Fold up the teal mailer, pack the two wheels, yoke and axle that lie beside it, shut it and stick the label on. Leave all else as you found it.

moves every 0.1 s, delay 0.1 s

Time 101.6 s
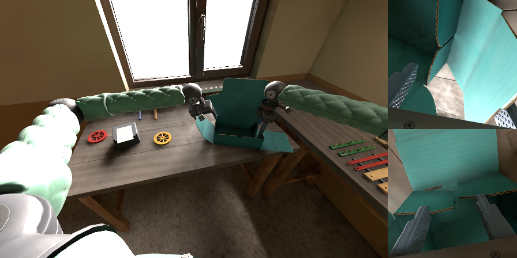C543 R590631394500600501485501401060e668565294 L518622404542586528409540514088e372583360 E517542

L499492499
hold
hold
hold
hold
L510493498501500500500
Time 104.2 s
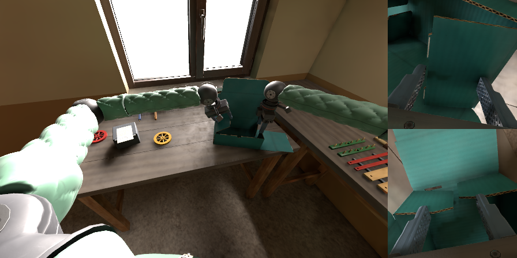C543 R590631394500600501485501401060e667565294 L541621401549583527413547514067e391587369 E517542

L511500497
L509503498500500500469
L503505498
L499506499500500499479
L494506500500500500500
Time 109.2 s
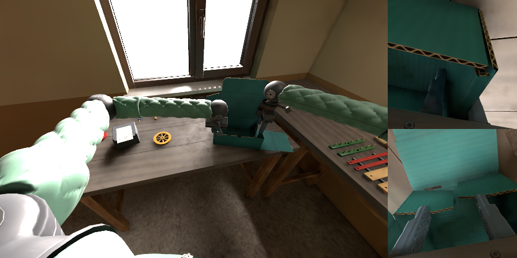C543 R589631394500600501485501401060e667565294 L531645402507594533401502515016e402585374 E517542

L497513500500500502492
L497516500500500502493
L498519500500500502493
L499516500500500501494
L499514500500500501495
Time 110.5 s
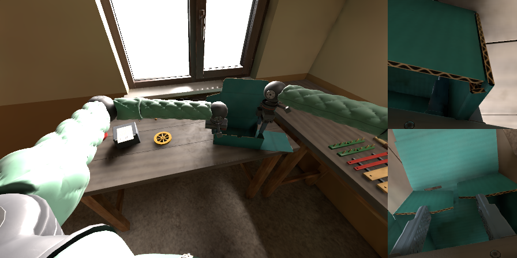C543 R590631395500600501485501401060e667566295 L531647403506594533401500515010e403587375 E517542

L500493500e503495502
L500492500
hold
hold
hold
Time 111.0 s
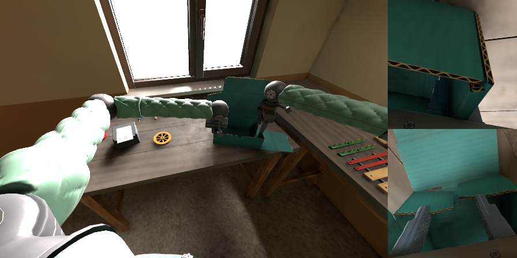C543 R590631394500600501485501401059e667565294 L531646402504594533401498515009e403585375 E517542

L501501499
L501505499
L501508499
L501508499
L501510499
L501512499
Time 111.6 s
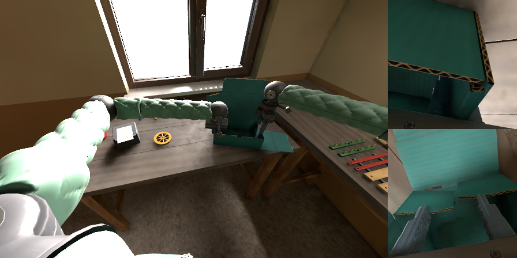C543 R590632394500600501485501401060e667565295 L531648402505594533401500516009e403586374 E517542

L501512499
L501512499
hold
hold
R507498494499501500510
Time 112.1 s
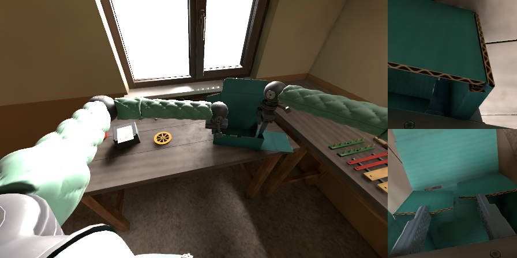C543 R590632395500600501485501401060e667566295 L531648403505594533401500516009e404587375 E517542

R513484491499504500515
R520480489500515500500
R524482489500527500516e511493485
R526493488500534500500e511497484
R526498490500535500506
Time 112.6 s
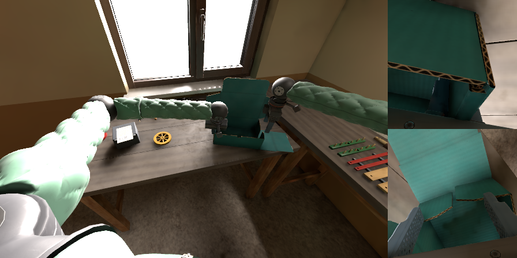C543 R598626390500600500460500409079e673562287 L531648402505594533401500516009e403586374 E517542

R526506493499535501500
R526512495499534502505
R525518496499534503500
R525520497499534503505e505511489
R525521498499534503500e504509491
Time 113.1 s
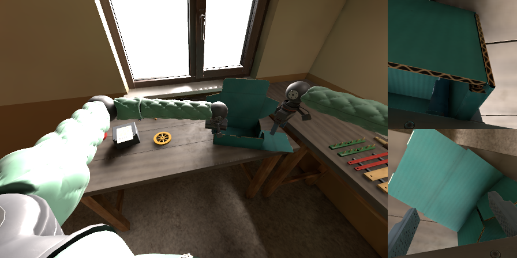C543 R612631387497600499414497450095e677567278 L531648402505594533401500516009e403586374 E517542

R526521498499535502505
R523520498499533502500
R522518498499530502500
R513510499499518501500
R504503499500507500500
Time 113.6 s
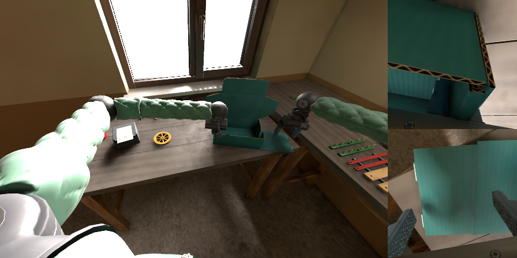C543 R624642386492600500400492505100e680571271 L531648402505594533401500516009e402586374 E517542

R499499500500501500500
hold
hold
R497510499
R495519499
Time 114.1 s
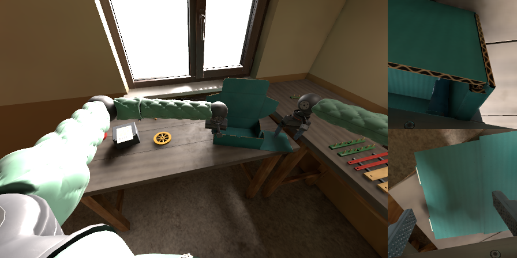C543 R625642386492600500401492507100e680572272 L531648402505594533401500516009e403586374 E517542

R495521499
R496515500e496505506
R495509500
R494502501501500500500
R493502501
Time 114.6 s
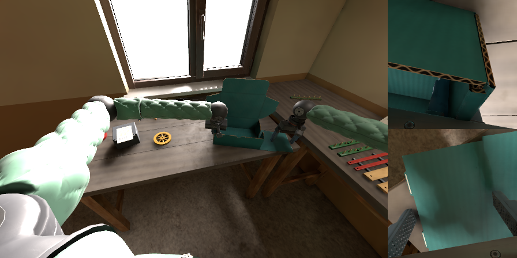C543 R623650386493600500401493507101e679574273 L531648402505594533401500516009e403587374 E517542

R492502501
R493501500503499501500
R495500500506500501500
R495500500509500502500
R495499500511500502500
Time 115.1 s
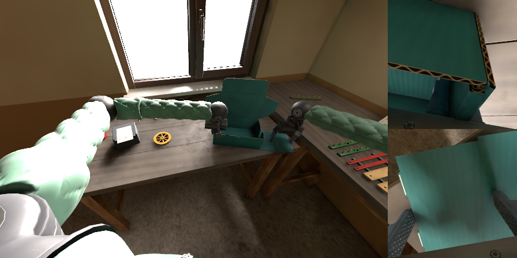C543 R621650387495600506400494507102e680574271 L530648402505594533401500516009e402586374 E517542

R495499500511500502500
R496499500511501501500
R495499501511501501500
R495499501510502502500
R495499502508504502500
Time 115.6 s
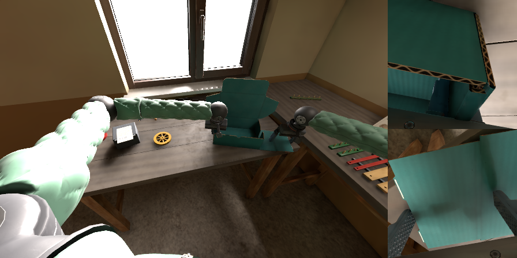C543 R621650387496597525400494508102e683576263 L530648402505594533401500516009e402587375 E517542

R496499503506506503500
R496498503503507504500
R496496502502507506500
R496491501503504509500
R495485499504500512488
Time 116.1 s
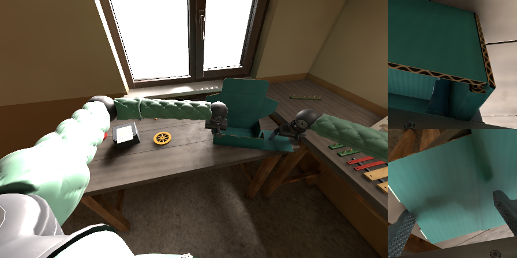C543 R621649388496594533402489518102e684577260 L530648402505594533401500516009e402586374 E517542

R496480498504499513500e505498487
R498479499503499514478
R498480500502500513500
R491483500502500512500
R485480501503499511500
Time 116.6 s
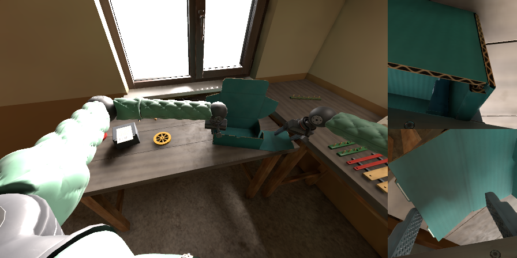C543 R622640388477590538406469517083e686576253 L530648403505594532401500516009e402587375 E517542

R478476502503498511500
R473473503
R471472504501500503500
R468471505e495494519
R468473505e494493521
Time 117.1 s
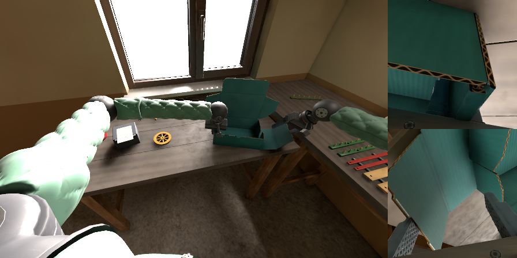C543 R611628389467585540410458514081e686574256 L530648402505594532401500516009e402587374 E517542

R467475505e493496522
R467478504e492496523
R467483504
R467485505
R467491504
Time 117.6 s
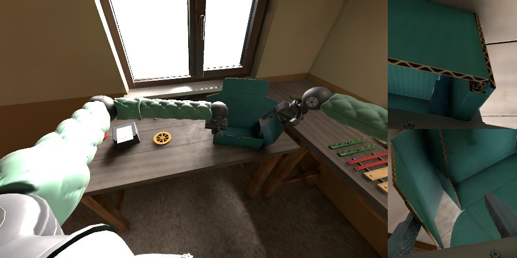C543 R595617392467585540410458514081e683571266 L531648402505594532401500516009e403586374 E517542

R469495504
R470499504501500502500
R474503504501500503496
R477508503e491506516
R481511502500500502482
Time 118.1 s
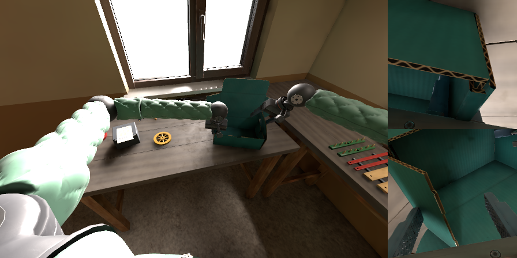C543 R580616394465584541411456514080e678573274 L531648402505594532401500516009e403586374 E517542

R488512501501500503500
R493513500501500503475
R500512499500500502500
R504510499500500501476
R508509499500500500500
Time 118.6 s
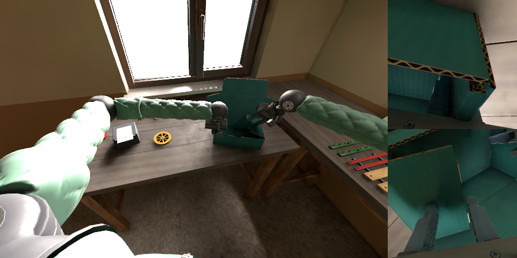C543 R577622395462583541413453514028e678576274 L531648402505595532401500516009e403586374 E517542

R508507498499500498488
R510506498499500494500
R508504498498500489500
R504503499497500483500
R501501500497500479510
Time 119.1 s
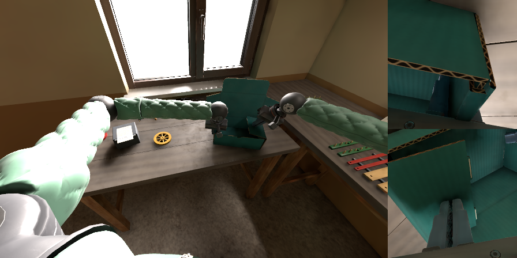C543 R581625394471587539408463514003e677574277 L531648402505595532401500516009e403586374 E517542

R504500499497500477500e486482529
R510500498497500478535e487483525
R514499497497500483500e492486516
R515499497498500490535
R516499497499500497500
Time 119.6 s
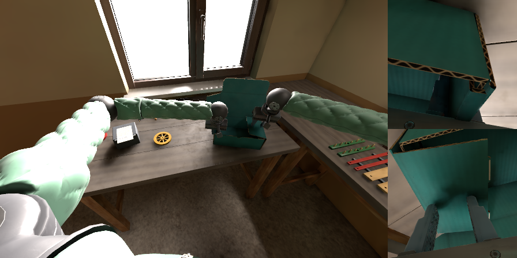C543 R586626393503594535401497515049e673566285 L531648402505595532401500516009e403586374 E517542

R514501497500500503519
R509505498502500510500
R503506499503500514500
R501504499502500511500
hold
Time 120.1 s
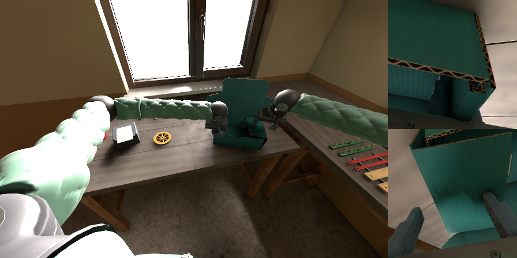C543 R590628393491593537402484515078e678570277 L531648402505595532401500516009e403586374 E517542

hold
hold
R498504500501500508500
R497507500502501516486
R496508500502501519500e505518484
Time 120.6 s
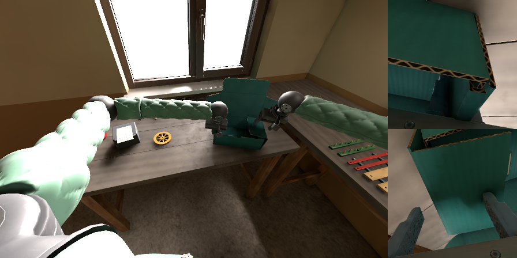C543 R590629393482591537404475515078e679573273 L531648402505595532401500516009e403586374 E517542

R494504500503500517473e503514488
R492501501502500511500
R493500501501500505500
R494504501499500496500
R496510500498500488500
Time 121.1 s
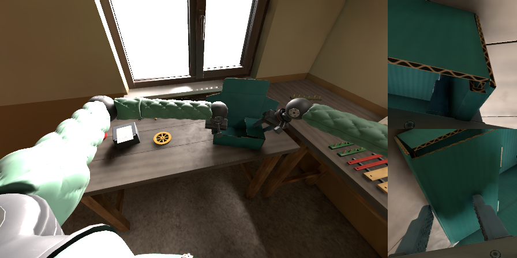C543 R587631393465585540411456514052e680577270 L531648402505595532401500516009e403587374 E517542

R497515500497500482500
R498517500497500481492
R500518499497500481500
R502517499498500482483
R501519499498500485500
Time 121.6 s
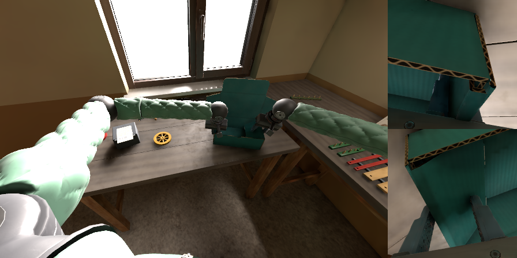C543 R588638393493593536402486516039e675574281 L531648402505595532401500516009e403587374 E517542

R499521499498500488500e488503519
R500522499498500493500e491505513
R500518500499500498490e494508507
R501513499e498508501
R500509499500500500490e498505502
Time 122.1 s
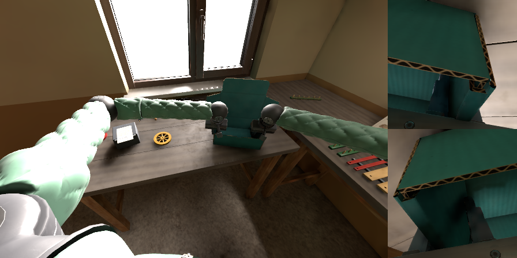C543 R589645393506594534401500516030e672575285 L531648402505595532401500516009e403587375 E517542

R503506499499500500490
R504506499499500500490
R505505499499500499490
R506505499499499499490
hold
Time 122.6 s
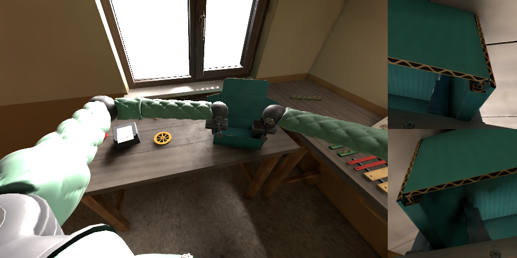C543 R590645393504594534401499516026e673575284 L531648402505595532401500516009e404587375 E517542

R505505499499500497490
R505503499499500497490
R505502499499500497490
R504500499
R504500499
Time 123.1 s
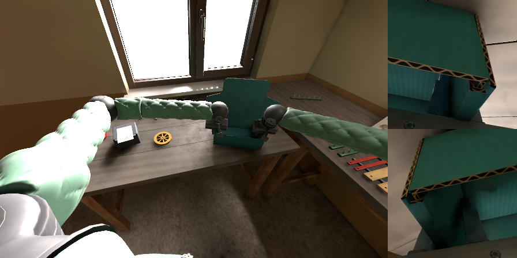C543 R590645393503594534401498516023e674575283 L531648402505595532401500516009e404587374 E517542

R504500499500500497490
R503501499
R503506499500500498490
R503511499500500498490
R503514499500500497490
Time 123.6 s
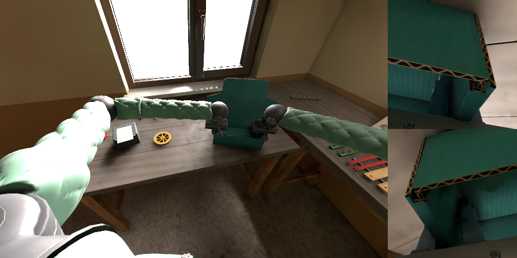C543 R590645393504594534401498516019e674575283 L531648402505595532401500516009e403587375 E517542

R502518499
R502521499
R503523499
hold
R501516499498499499492
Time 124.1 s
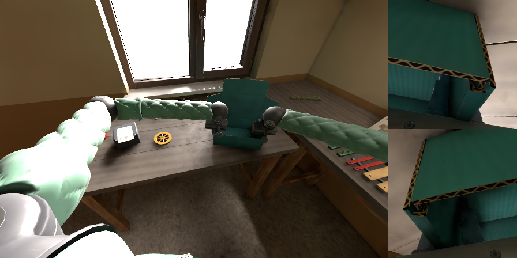C543 R591647393506594535401500516016e673576284 L531649403505595532401500516009e404587375 E517542

R501515499499499500492
R501515499499500499492
R501515499499500499500
hold
hold
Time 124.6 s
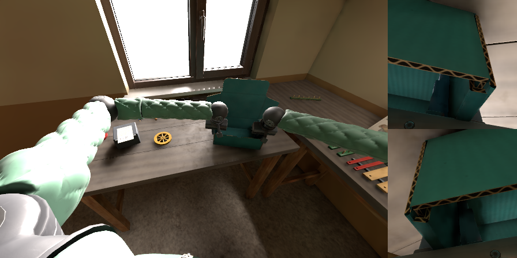C543 R591648393506594534401500516015e673576284 L531648403505595532401500516009e404587375 E517542

R501508499
R501502499
R502498499
R502494499e499495503
R502492499500499499494
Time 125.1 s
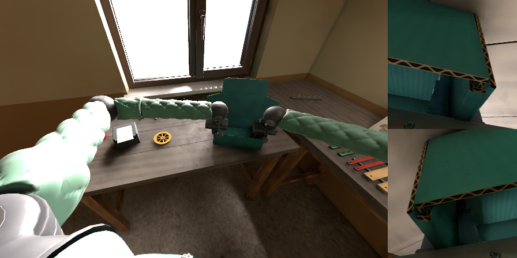C543 R591647392505594534401500517011e673575283 L531648402505595532401500516009e403586374 E517542

R502491499500499499494
R501493499500499500495
R501495499500500500495
hold
hold
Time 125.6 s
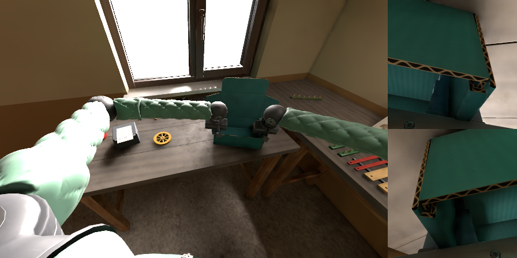C543 R592646392507594533401502516009e673574283 L531648402507595531401502516009e402587374 E517542

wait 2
R499502500
R499507500
R498510499
R498509499
R498512499
